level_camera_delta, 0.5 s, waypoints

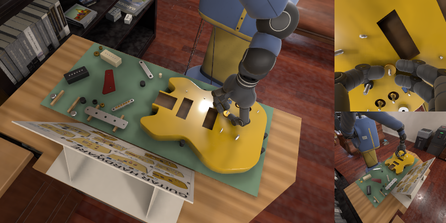R 257 656 406, -1 100 0, -49 0 87, 18, tips 0 -21 158, 15 19 160, -15 19 160. Base. Camera 716, 6 85 52, 100 -8 0

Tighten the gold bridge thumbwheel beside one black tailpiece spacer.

R500502499500459500499t500500500i500500500m500499500 B500500500
